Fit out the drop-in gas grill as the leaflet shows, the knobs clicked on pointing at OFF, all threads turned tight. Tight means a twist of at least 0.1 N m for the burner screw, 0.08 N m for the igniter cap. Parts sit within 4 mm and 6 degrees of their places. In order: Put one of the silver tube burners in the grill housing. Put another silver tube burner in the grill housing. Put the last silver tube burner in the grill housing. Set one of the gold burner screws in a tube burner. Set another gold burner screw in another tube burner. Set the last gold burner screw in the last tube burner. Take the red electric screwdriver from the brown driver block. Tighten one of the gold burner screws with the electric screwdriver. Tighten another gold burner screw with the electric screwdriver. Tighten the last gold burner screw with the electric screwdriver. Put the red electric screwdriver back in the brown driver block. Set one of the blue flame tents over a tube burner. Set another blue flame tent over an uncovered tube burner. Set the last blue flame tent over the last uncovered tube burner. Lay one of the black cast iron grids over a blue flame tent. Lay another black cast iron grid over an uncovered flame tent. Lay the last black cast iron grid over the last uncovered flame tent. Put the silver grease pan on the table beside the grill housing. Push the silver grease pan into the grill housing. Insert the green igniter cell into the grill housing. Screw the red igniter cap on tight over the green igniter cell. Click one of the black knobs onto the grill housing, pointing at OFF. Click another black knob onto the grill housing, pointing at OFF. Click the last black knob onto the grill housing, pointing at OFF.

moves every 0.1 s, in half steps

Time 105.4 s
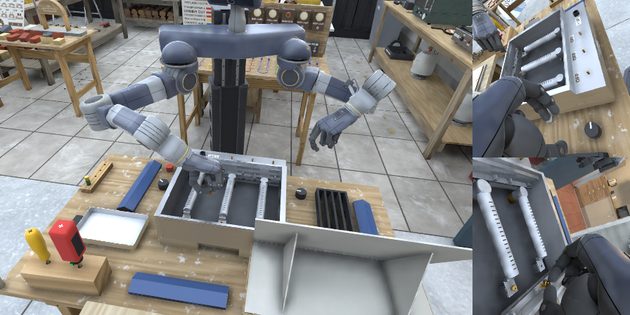C537 R493643398521593469592492538000t517535606i519555608m506543570r490541562l478539557e400612451 L576633447500600500598500521035t515478624i524428625m506428625r490460566l479461559e628621508

R590496480498512499500e551480449
R588494480498512499500e554484452
R589494478498512499500e560484454
R589500478498512499500e563482457
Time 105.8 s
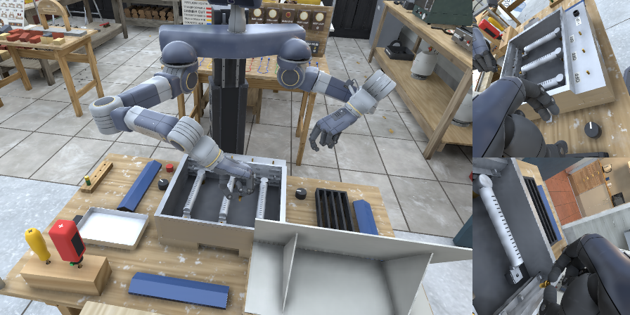C537 R513643393518593467595492529000t517535606i519555608m506543570r490541562l478539557e413608440 L576633447500600500598500521035t515478624i524428625m506428625r490460566l479461559e628621508

R584512481498512499500e562486462
R559540487498508499500e548512475
R533564492498504499500e528532489
R511562499e513534497
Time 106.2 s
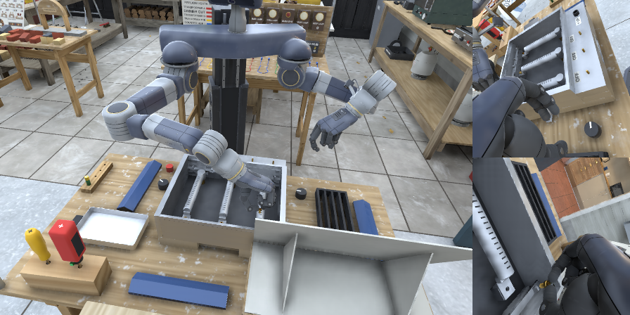C537 R524651390516592466597492524000t517535606i519555608m506543570r490541562l478539557e423609435 L577633447500600500598500521035t515478624i524428625m506428625r490460566l479461559e628621509

R499548502e504526501
R498538501501500498500
R498538501
R498538501
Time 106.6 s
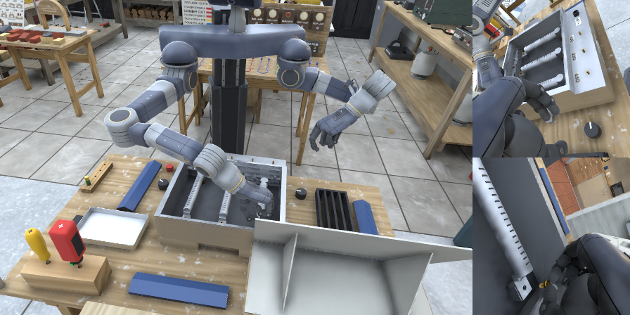C537 R525661390517592466597491524000t517535606i519555608m506543570r490541562l478539557e423615435 L576633447500600500598500521035t515478624i524428625m506428625r490460566l479461559e628621509

R498534501
R498520501
hold
hold
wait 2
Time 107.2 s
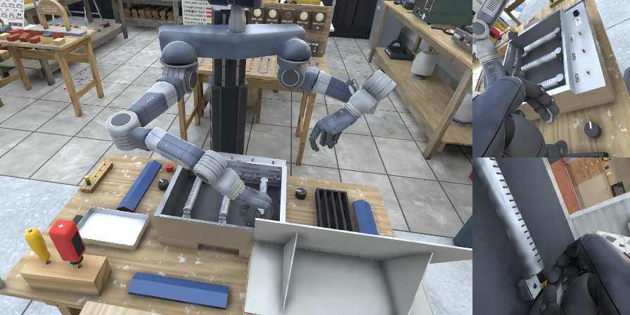C537 R524666390517592466597491524000t517535606i519555608m506543570r490541562l478539557e424618436 L576633447500600500598500521035t515478624i524428625m506428625r490460566l479461559e628621509

hold
R498498501
hold
R498498501
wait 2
R500504500505500503500
R502508499511500507500
R504508499513500507500
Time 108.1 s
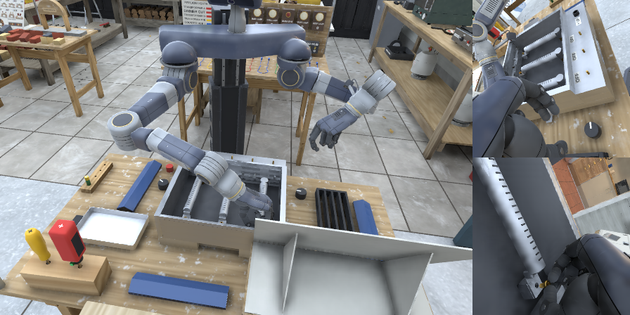C537 R524667389514594469597493524000t517535606i519555608m506543570r490541562l478539557e426617435 L576633447500600500598500521035t515478624i524428625m506428625r490460566l479461559e628621509

R502508499511500507500
R500504500
R499500502501500502500e507490496
hold
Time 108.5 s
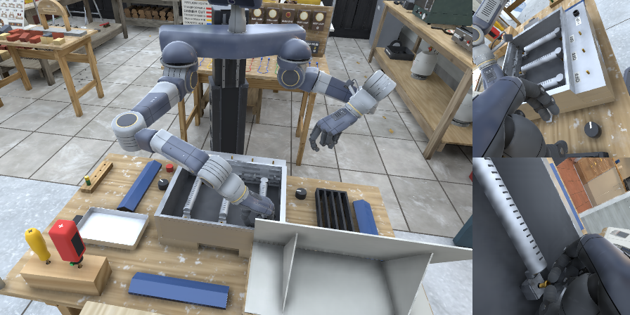C537 R525668389511596474597495523000t517535606i519555608m506543570r490541562l478539557e429616433 L576633447500600500598500521035t515478624i524428625m506428625r490460566l479461559e628621509

hold
R499498502
hold
R499498502
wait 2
R499504502
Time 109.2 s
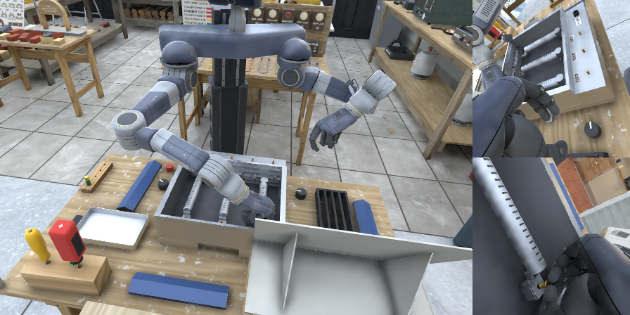C537 R525668389511596474597495523000t517535606i519555608m506543570r490541562l478539557e429616433 L576633447500600500598500521035t515478624i524428625m506428625r490460566l479461559e628621509

R500506500
R500506500
R498506501
R497506503
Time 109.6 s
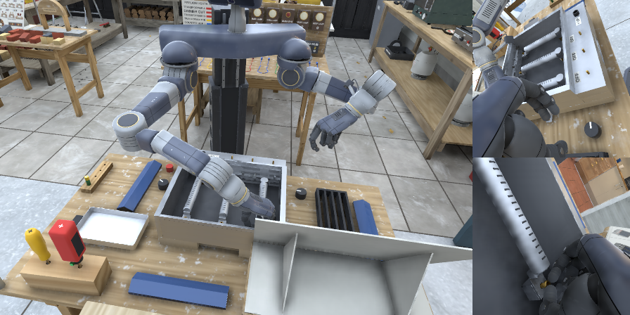C537 R525670389511596474597495523000t517534607i519554608m506543570r490541562l478539557e429617433 L576633447500600500598500521035t515478624i524428625m506428625r490460566l479461559e628621509

R498504501
R499502502
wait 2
Rt500501500
R499498502t501500500i500500501
Rt500498500i500502500
R499494502t500497501i500503500
